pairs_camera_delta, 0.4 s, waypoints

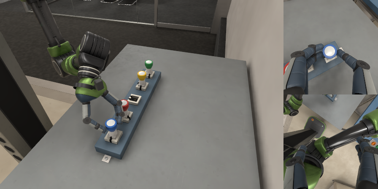R -460 -229 203, 13 77 62, 32 57 -76, 126, tips 0 -75 146, 12 74 147, -12 74 147. L -95 87 536, 46 89 9, -78 45 -45, 33, tips 0 24 144, 12 -27 147, -12 -26 147. Base. Camera 1376, -3 -75 -66

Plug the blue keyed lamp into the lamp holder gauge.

R: position x=+0 y=+0 z=+0 rotation rx=-0.1 ry=+0.0 rz=+0.0 | L: position x=-15 y=-27 z=-2 rotation rx=+0.1 ry=+0.0 rz=+0.1 grip=+41 thumb thumb_x=+0 thumb_y=+22 thumb_z=+1 index index_x=+0 index_y=-19 index_z=+0 middle middle_x=+0 middle_y=-19 middle_z=+0 | base forward=+0 left=+0 turn_left=-0.1
